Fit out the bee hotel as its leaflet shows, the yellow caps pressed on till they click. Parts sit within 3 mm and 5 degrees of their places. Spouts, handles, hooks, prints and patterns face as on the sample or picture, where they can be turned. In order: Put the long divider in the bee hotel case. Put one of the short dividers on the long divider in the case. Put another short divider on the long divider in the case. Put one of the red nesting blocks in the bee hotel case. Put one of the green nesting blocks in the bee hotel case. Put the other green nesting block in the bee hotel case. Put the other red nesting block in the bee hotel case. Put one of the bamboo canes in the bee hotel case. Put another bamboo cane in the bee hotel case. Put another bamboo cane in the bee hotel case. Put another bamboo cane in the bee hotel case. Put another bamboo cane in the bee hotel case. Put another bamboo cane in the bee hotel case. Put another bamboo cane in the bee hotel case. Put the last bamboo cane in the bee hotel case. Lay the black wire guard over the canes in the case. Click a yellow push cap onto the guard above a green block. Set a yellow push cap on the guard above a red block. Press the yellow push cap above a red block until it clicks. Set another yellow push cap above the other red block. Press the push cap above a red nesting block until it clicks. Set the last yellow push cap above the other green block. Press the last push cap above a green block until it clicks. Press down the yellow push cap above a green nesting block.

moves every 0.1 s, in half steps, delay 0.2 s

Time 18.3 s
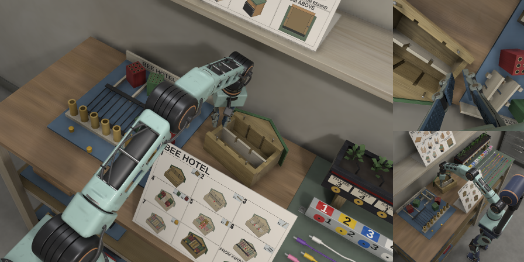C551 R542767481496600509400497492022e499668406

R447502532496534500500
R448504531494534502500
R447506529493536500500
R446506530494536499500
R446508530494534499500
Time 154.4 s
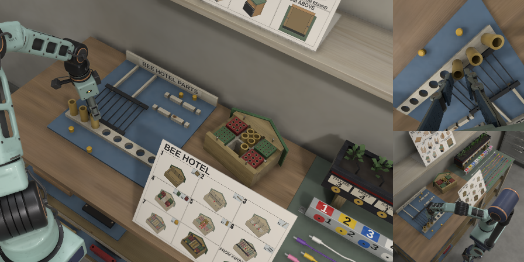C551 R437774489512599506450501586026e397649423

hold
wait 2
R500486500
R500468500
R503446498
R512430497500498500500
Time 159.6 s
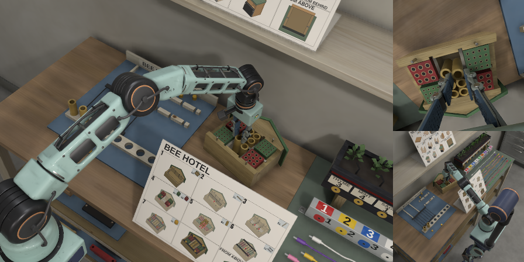C551 R562770468510599509429501571026e479678421

hold
hold
hold
R500500500501500502510
R500500500501500502509
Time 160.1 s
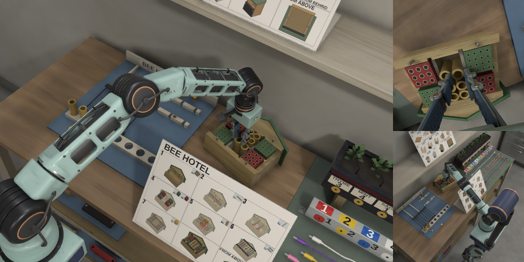C551 R562772468510599509429501571026e479679422

hold
hold
R498498501
R497486499
R489472502500500500503
R460466508500502500500e459458514
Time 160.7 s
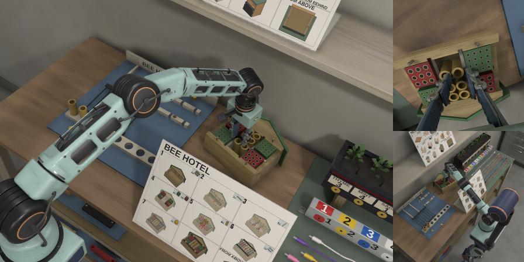C551 R562771468510599509429500571035e480678421

R427470515
R406476519499504498500
R399484519497504499500
R397492520498504501500
R400496521
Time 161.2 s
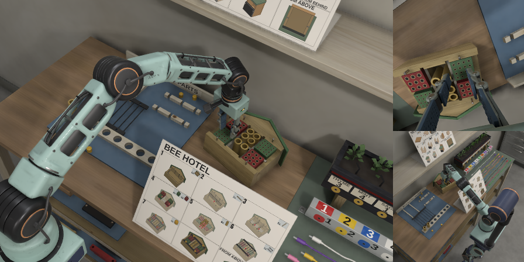C551 R545764471511599509431501572038e463663425

R397498520498504501500
R397498520498504501500e427470508
R393500522498504501500
R398500522498504501500
R399500519501504502500
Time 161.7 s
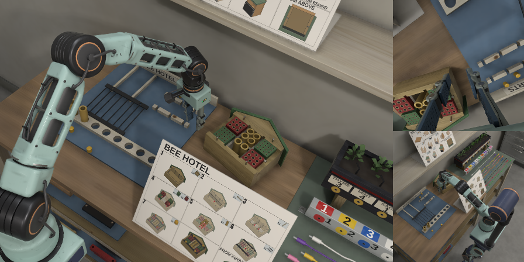C551 R517763477511599509434501575038e442652427

R397500520501504502500
R397498520498504501500
R396500523498504501500
R398500522e436492496
R395500521498502501500
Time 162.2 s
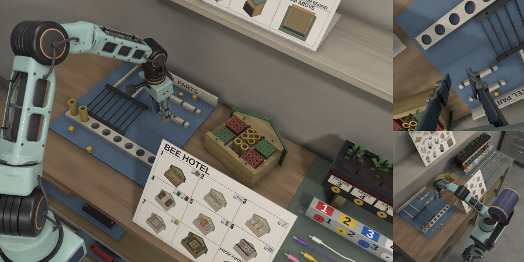C551 R489762483511599508437501577038e425646425

R399500519500504500500
R397502520501504502500
R397500520499504503500
R397502520498504501500
R397504520500504500500
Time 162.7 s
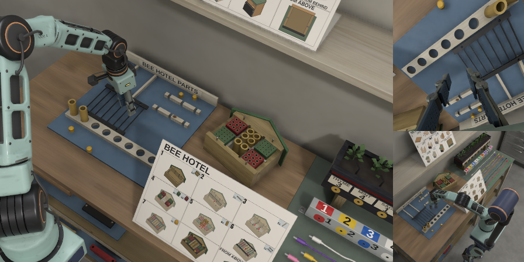C551 R460762489511599508439500579038e408645422

R397506520500504500500e442512494
R404512520e444518497
R411520520501502502500
R439524512
R473524505500502500500
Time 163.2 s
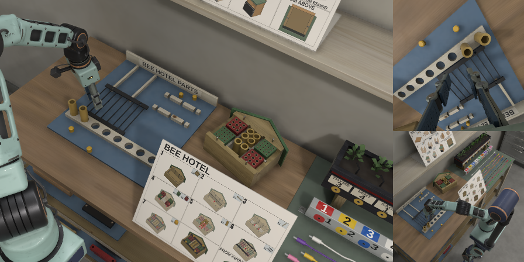C551 R433765494512599507442501581038e393649421

R494516502
R498506501
hold
hold
R500510500
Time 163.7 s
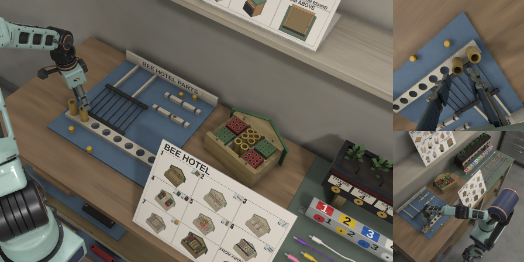C551 R427769496512599507443501582038e391651422

R500520500
R502524499499500503500
R501522502
R501512502
hold
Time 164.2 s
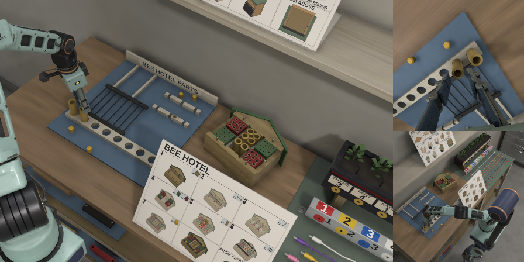C551 R427773496511599507443500582038e392653424

R499500498
R502500499500500500478
R500500500
hold
hold
